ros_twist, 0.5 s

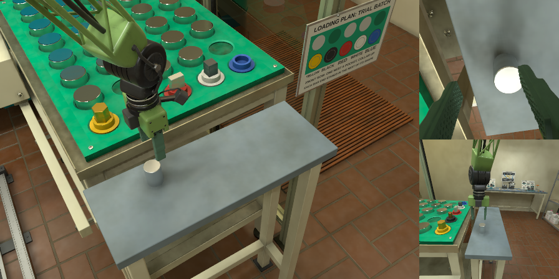R 704 -1 87, 0 1 -100, -40 -91 -1, 62. Base. Camera 265 -464 755, 57 39 -72, 54 -84 -4

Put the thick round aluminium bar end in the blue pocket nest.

twist: {linear: {x: -0.046, y: -0.021, z: -0.006}, angular: {x: 0.00, y: 0.00, z: 0.00}}
gripper: {position: 0.062}
cmd_vel: {linear: {x: 0.000, y: 0.000}, angular: {z: 0.000}}
